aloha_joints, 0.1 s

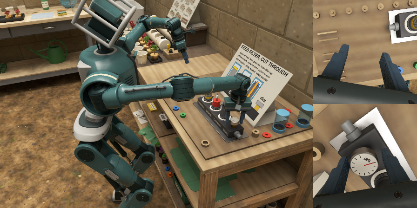R joints 102 11 -121 53 -61 76 125, 602 -113 91, -1 2 -100, -100 1 1, 53. L joints 118 69 -95 126 -87 90 57, 406 272 235, 34 0 -94, 0 -100 0, 51. Torso joints 333. Base. Camera 306 -1074 834, -5 83 -55, 100 3 -4
[2.054, 1.203, -1.659, 2.197, -1.510, 1.577, 0.993, 0.46, 1.783, 0.191, -2.105, 0.917, -1.071, 1.321, 2.184, 0.48, 0.333, 0.000, 0.000, 0.000]

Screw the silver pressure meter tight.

[2.054, 1.203, -1.659, 2.198, -1.510, 1.577, 0.993, 0.46, 1.784, 0.190, -2.105, 0.917, -1.070, 1.321, 2.186, 0.48, 0.333, 0.000, 0.000, 0.000]
